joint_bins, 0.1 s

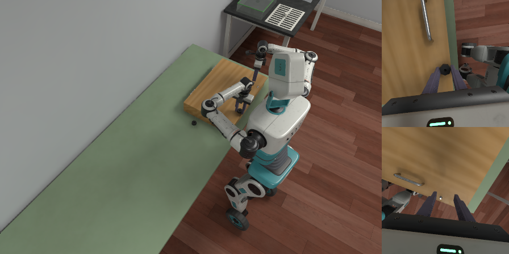R joints 94 74 -85 107 -86 99 9, 413 -386 177, 0 0 -100, 41 -91 0, 56. L joints 91 -6 -91 93 -89 89 20, 326 -109 117, 0 0 -100, -98 -19 0, 34. Torso joints 354. Base. Camera -254 994 1621, 39 -43 -81, -73 -68 0

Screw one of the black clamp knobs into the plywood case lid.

128 128 128 128 128 128 128 111 128 128 128 128 128 128 116 55 128 128 128 128
